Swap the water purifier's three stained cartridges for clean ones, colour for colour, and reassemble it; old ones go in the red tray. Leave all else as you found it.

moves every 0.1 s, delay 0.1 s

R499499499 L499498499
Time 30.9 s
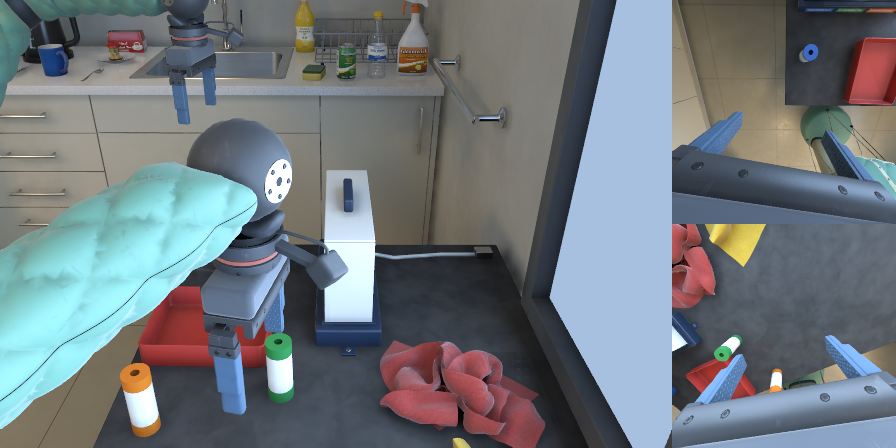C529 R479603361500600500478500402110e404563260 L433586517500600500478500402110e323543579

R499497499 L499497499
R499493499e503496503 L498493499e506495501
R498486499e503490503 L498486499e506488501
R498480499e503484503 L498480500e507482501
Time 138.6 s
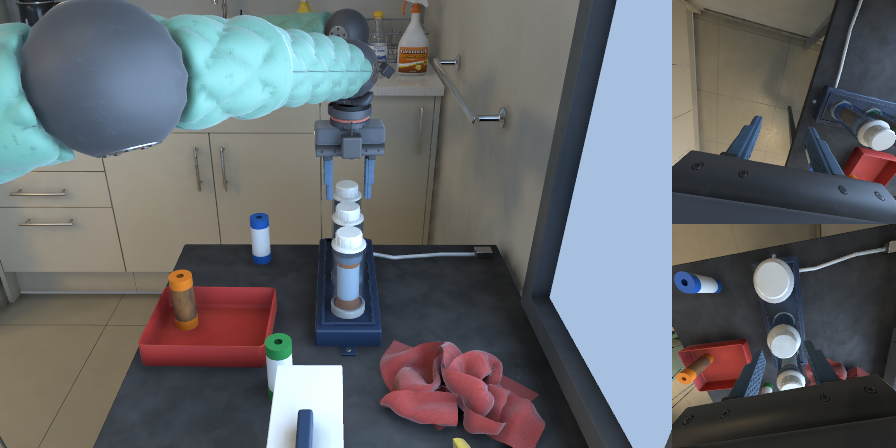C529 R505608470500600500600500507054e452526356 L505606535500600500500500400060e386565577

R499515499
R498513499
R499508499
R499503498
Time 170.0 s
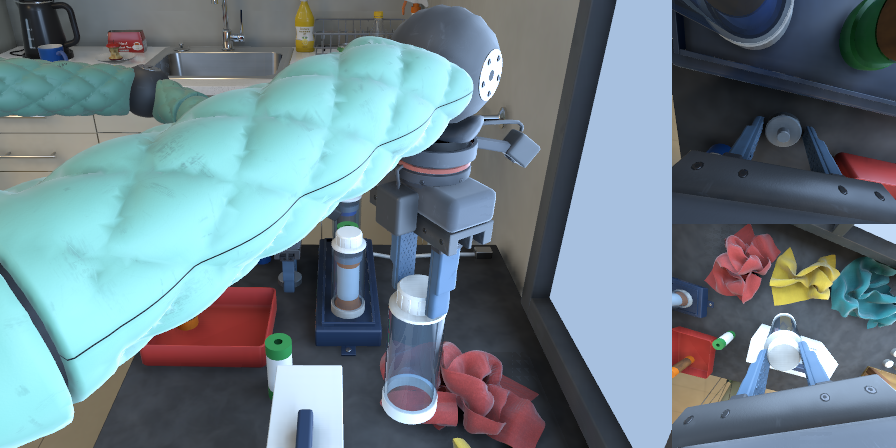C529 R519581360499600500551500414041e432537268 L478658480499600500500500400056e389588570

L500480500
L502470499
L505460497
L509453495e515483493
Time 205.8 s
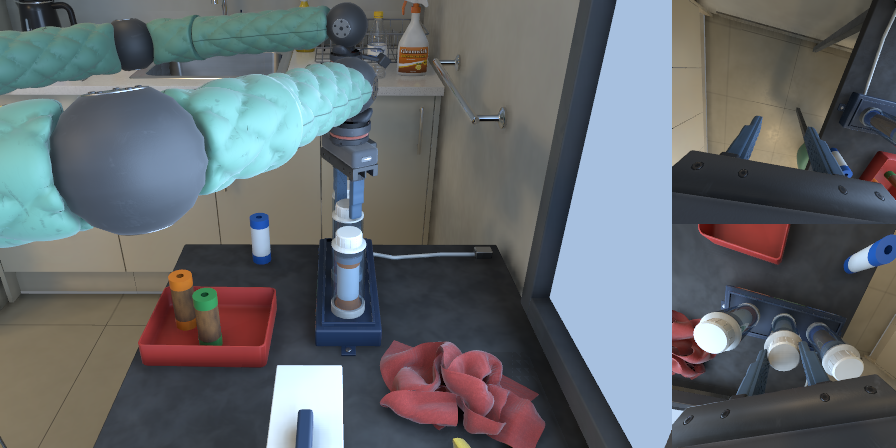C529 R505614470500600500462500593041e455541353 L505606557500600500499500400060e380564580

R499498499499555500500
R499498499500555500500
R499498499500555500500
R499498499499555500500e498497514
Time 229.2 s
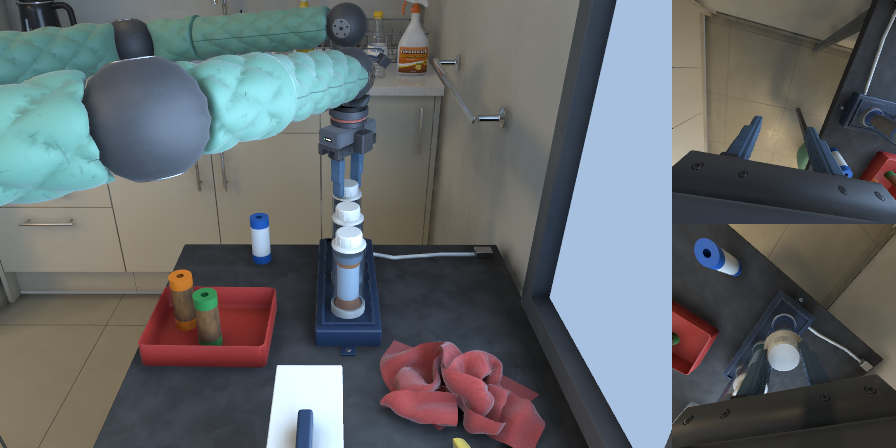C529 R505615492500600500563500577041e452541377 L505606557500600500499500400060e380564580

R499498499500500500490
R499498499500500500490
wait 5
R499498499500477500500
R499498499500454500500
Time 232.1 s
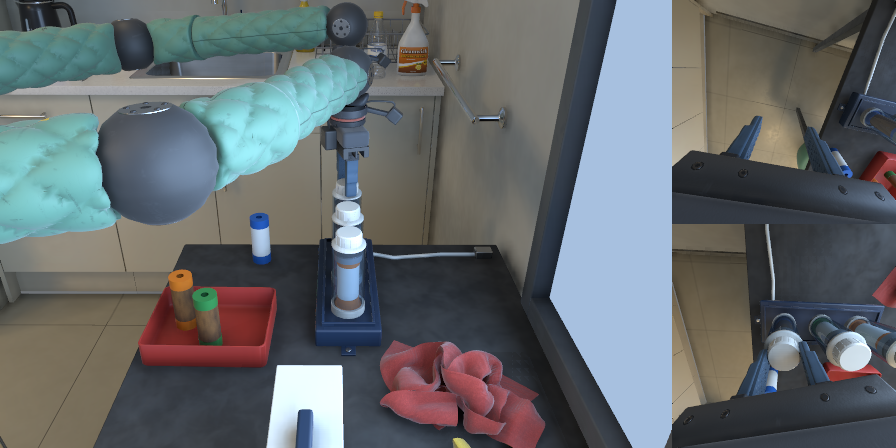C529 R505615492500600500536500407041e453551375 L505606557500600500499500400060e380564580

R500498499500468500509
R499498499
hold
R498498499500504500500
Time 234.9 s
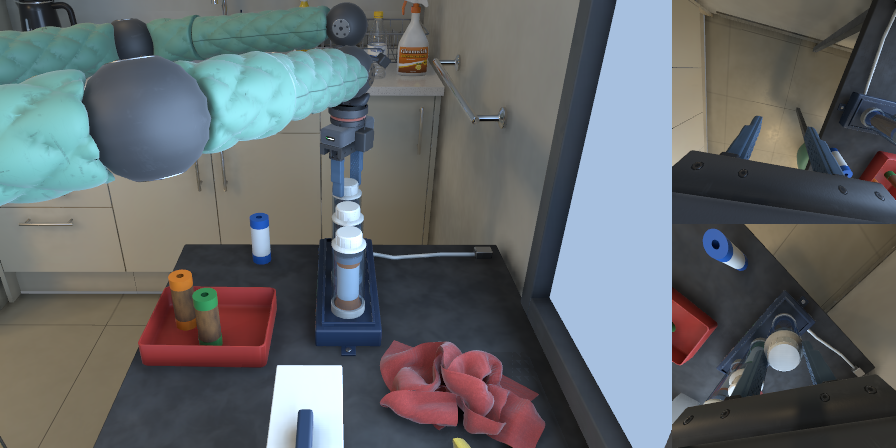C529 R505615492500600500560501580050e451541377 L505606557500600500499500400060e380564580

hold
R498498499500500500460
R498498499500500500460
R499498499501500500460
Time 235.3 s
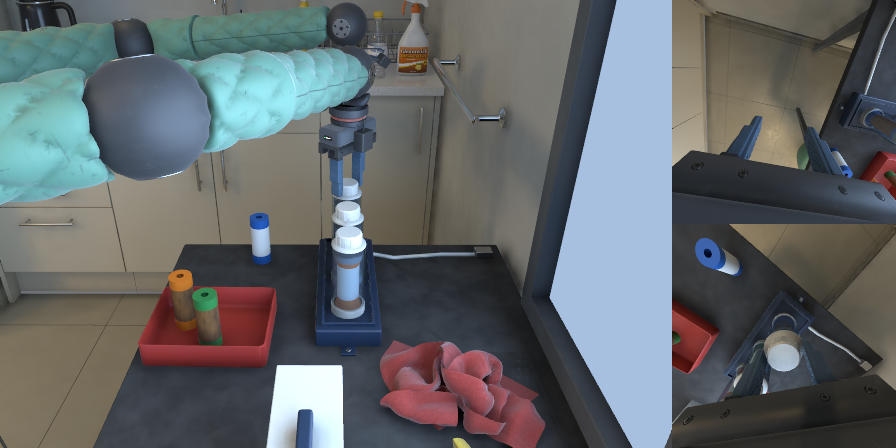C529 R505615492500600499564501577048e451541377 L505606557500600500499500400060e380564580

R499498498501500500460
R499498498500496499500
R499498498500477499500
R499498499500456500500
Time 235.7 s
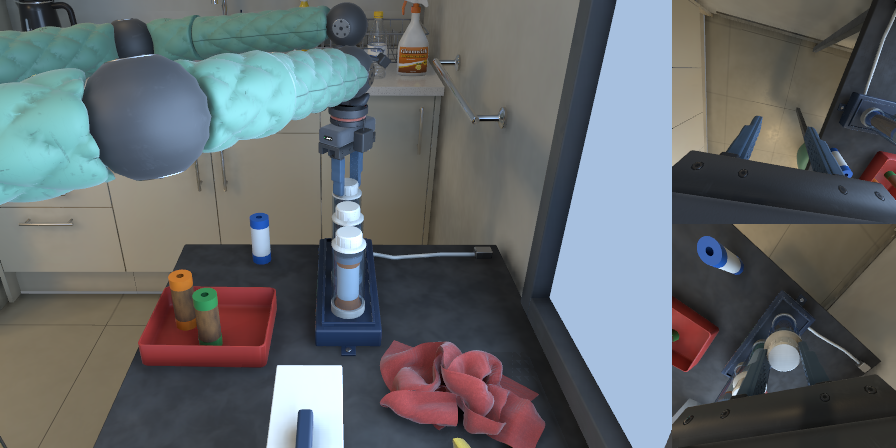C529 R505615492500600499558500581041e451541377 L505606557500600500499500400060e380564580

R499498499500446500500
R499498498501445500500
R499498498500445500500
R499498498500445500500
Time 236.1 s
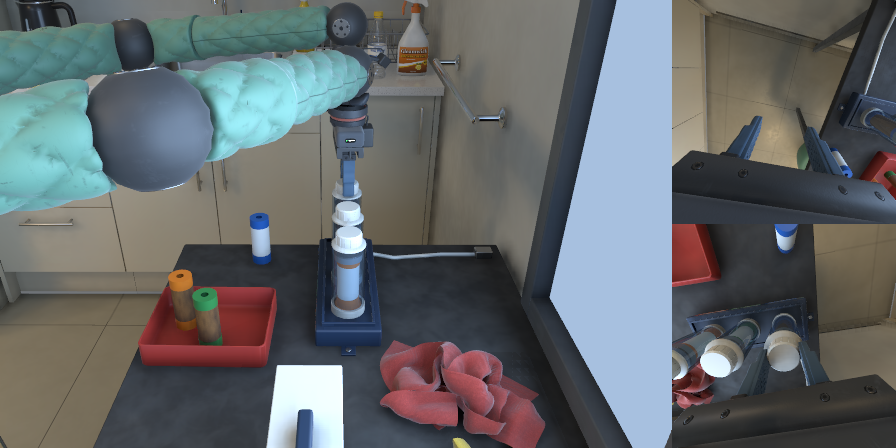C529 R505615492500600500482500598041e452543376 L505606557500600500499500400060e380564580

R499498498500446500500
R499498499500445501500
R499498498500445501500
R499498498500446500500
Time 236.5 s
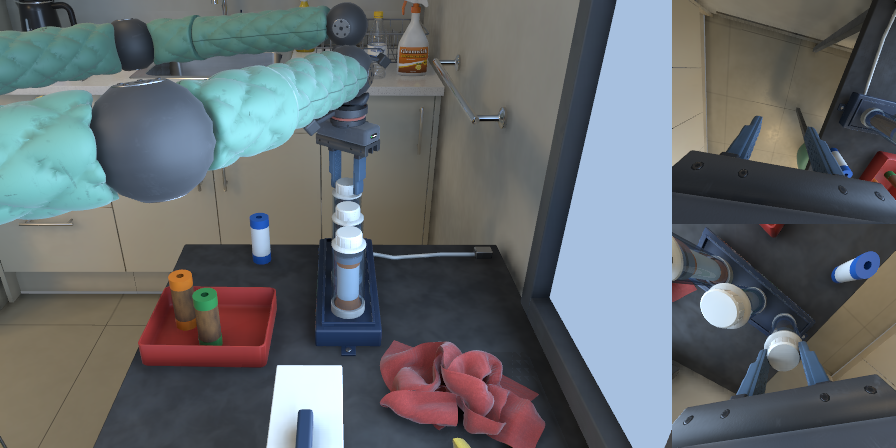C529 R505614492500600500421500561041e452546376 L505606557500600500499500400060e380564580

R499498498500446500500
R499498498500445500500
R499498498500445500500
R499498498500444500500
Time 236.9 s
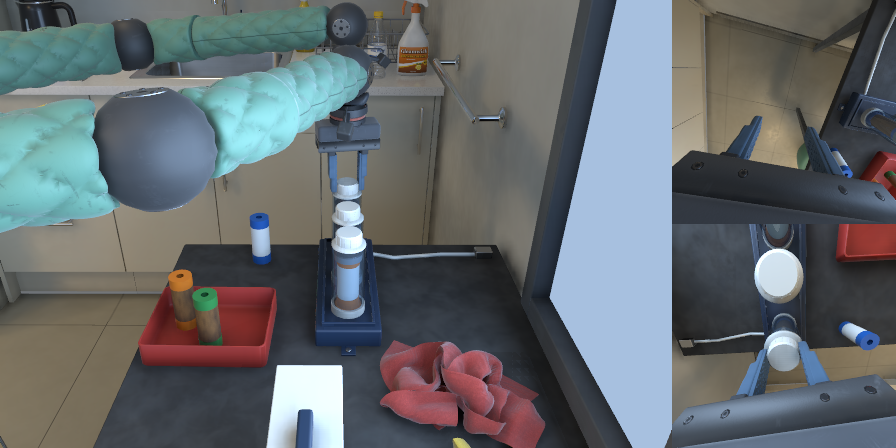C529 R505614492500600500404500473041e453548375 L505606557500600500499500400060e380564580

R499498498500445500500
R499498498500444500500
R499498498500446500500
R499498498499445500500
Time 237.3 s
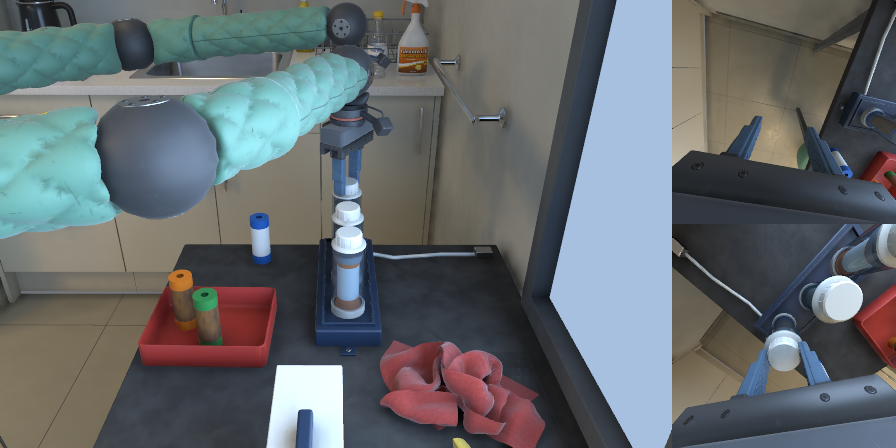C529 R505614492500600500456500410041e453550375 L505606557500600500499500400060e380564580

R499498498499446500500
R499498498500445500500
R499498498499446500500
R499498498499449500500
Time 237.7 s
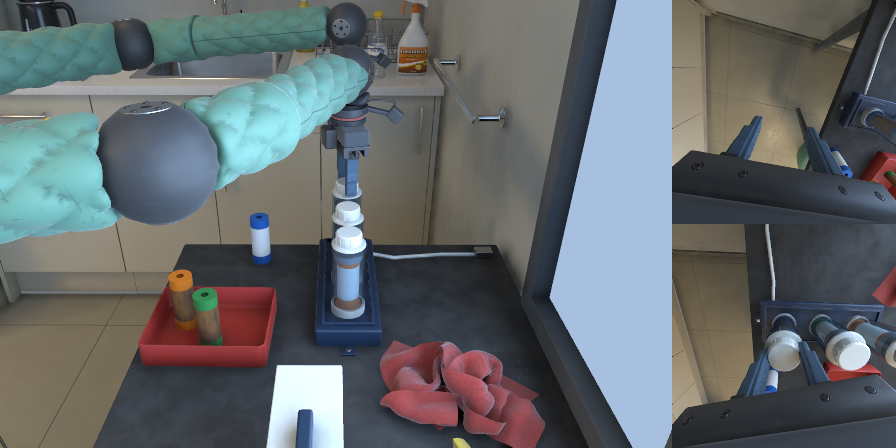C529 R505614492500600500537500407041e453551375 L505606557500600500499500400060e380564580

R499498498500469500500
R499498498500488500500
hold
hold
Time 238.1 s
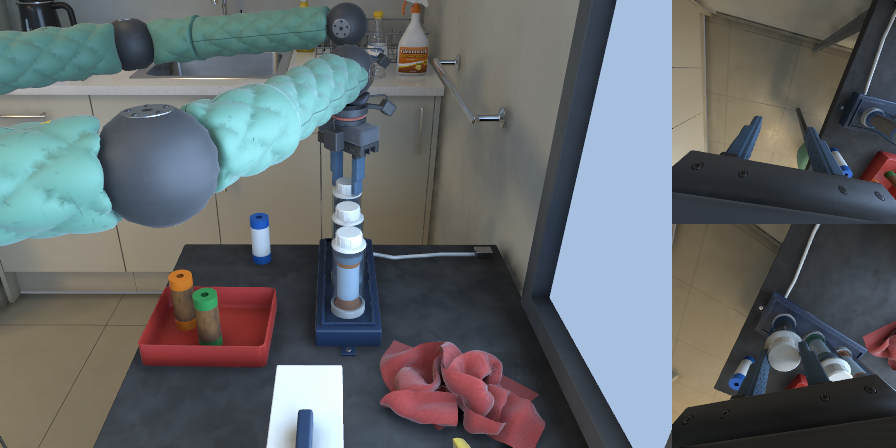C529 R505614492500600500569500428041e453552375 L505606557500600500499500400060e380564580

R499498499499500500510
hold
hold
hold
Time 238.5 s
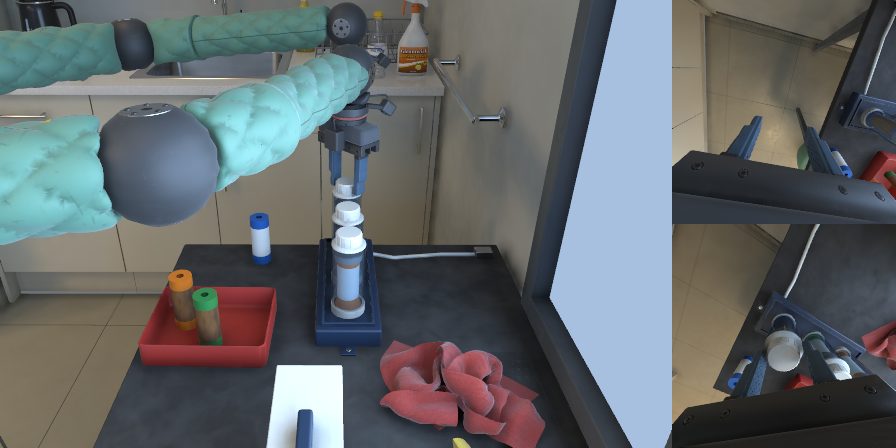C529 R505614492500600500569500428051e453552375 L505606557500600500499500400060e380564580

R499498499500504500500
R499498499500524499500
R499498499500544499500
R498498498501554500500e498501512
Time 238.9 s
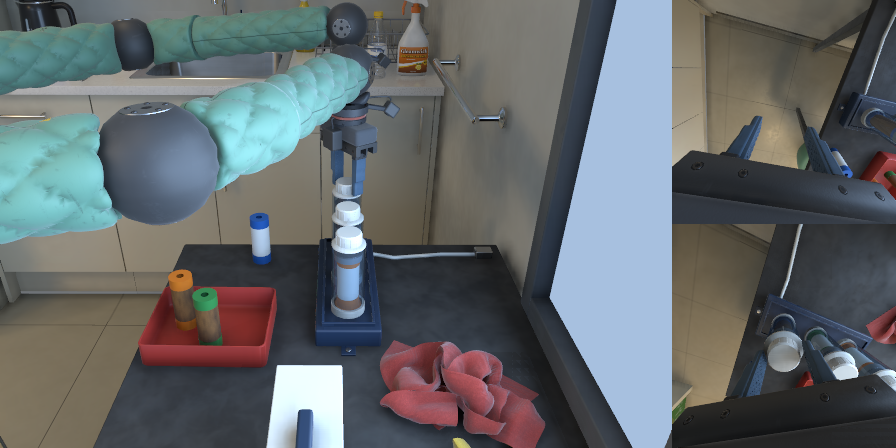C529 R505614492500600499549499413051e453551375 L505606557500600500499500400060e380564580

R498498498501555500500
R499498499500555500500
R499499499500555500500
R499498499500555500500
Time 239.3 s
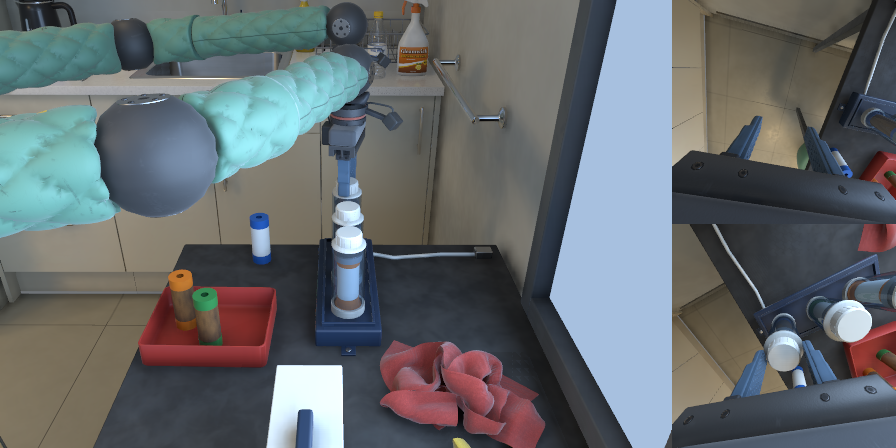C529 R505614492500600500469500405051e453549375 L505606557500600500499500400060e380564580

R499498498500554500500
R499498499500554500500
R499498499500554500500
R498498499500554499500
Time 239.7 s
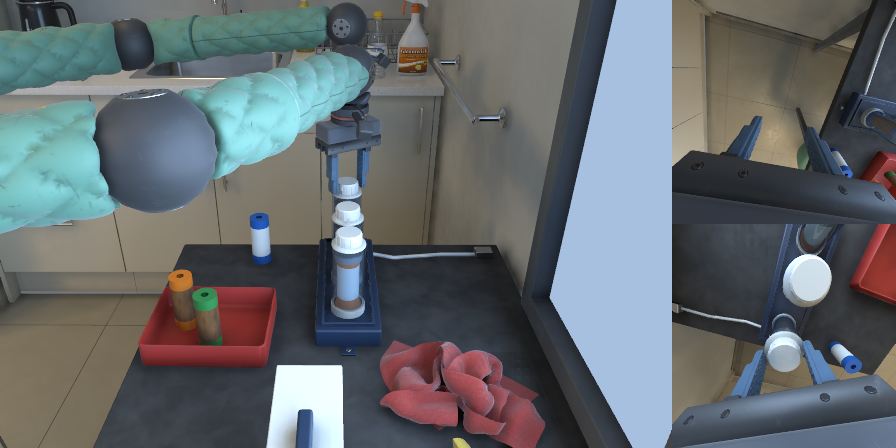C529 R505614492499600500409499459051e453548376 L505606557500600500499500400060e380564580

R498498499500555499500
R499498499500556500500
R499498498501555500500
R499498498500555499500
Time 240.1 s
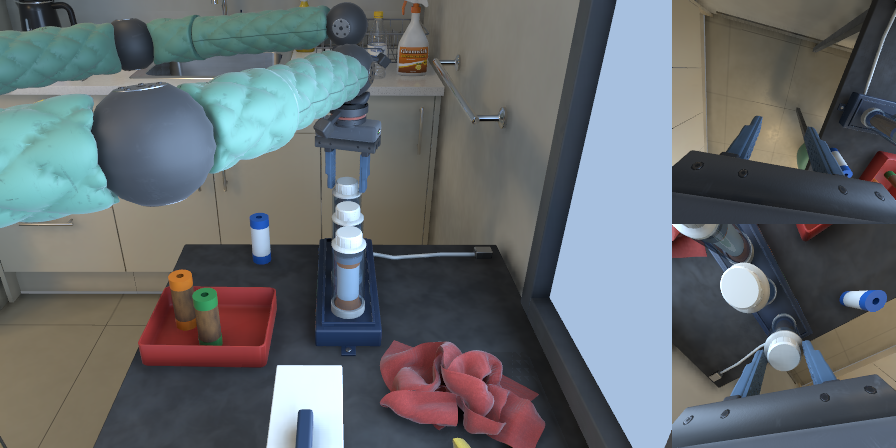C529 R505614492500600500408500540051e452547376 L505606557500600500499500400060e380564580

R499498498500555500500
R499498499500555500500
R499498499500556500500e496500514
R498498499500555500500
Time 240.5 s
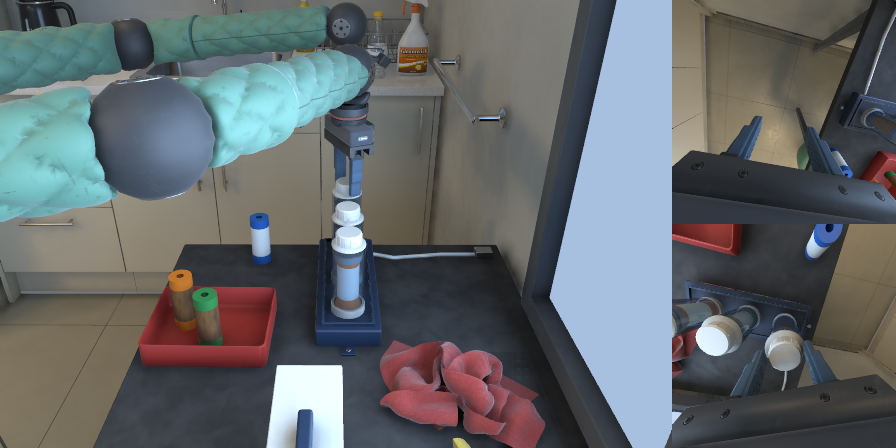C529 R505614492500600500469500595051e452545376 L505606557500600500499500400060e380564580

R498498499500554500500
R499499499500555500500
R499498499500551500500
R499498499500533500500
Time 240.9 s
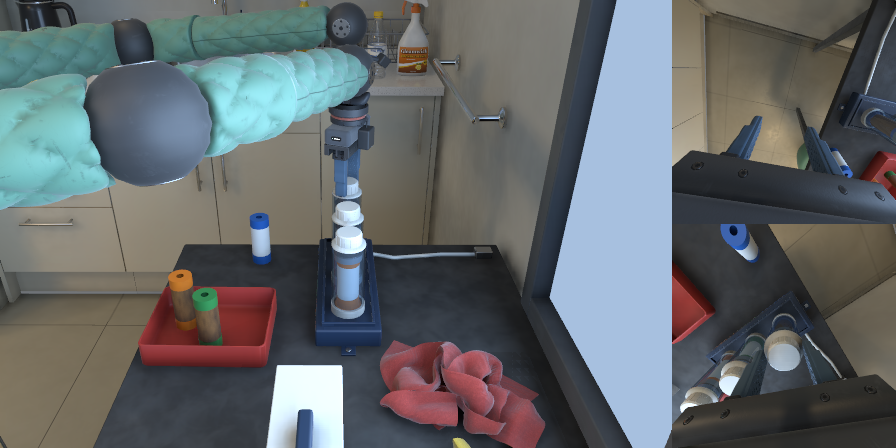C529 R505614492500600500548500588051e452542377 L505606557500600500499500400060e380564580

hold
hold
R499498499500500499460
R499498499500500499460
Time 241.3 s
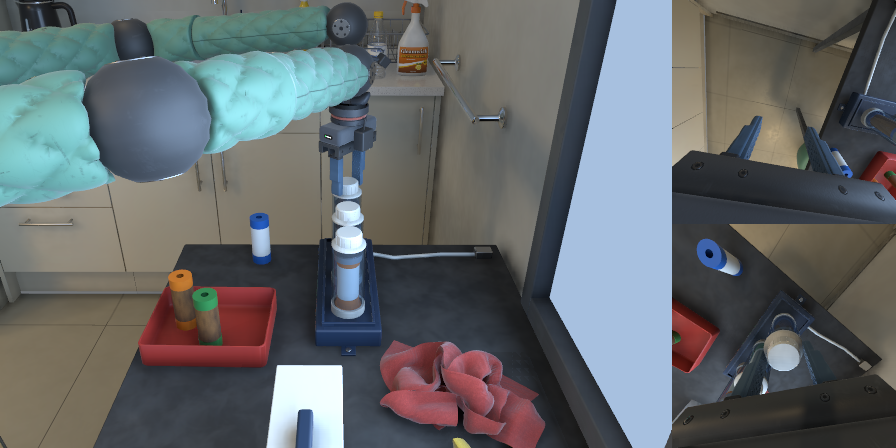C529 R505614492499600500563500577051e451541377 L505606557500600500499500400060e380564580

R498498498500500500460
R499498499500500500490
R499498499500496500490
R499498499500477500490
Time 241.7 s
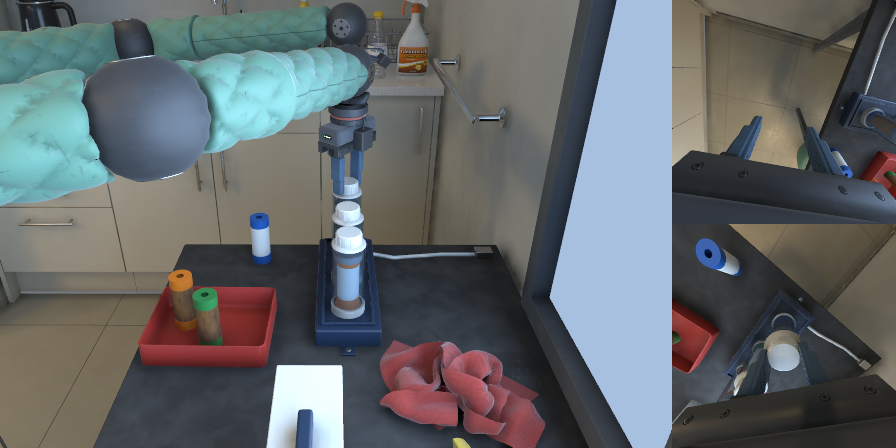C529 R505614492500600500563500578041e451541377 L505606557500600500499500400060e380564580

R499498499500456500500
R499498499500447500500
R499498498500446500500
R499498498500444500500
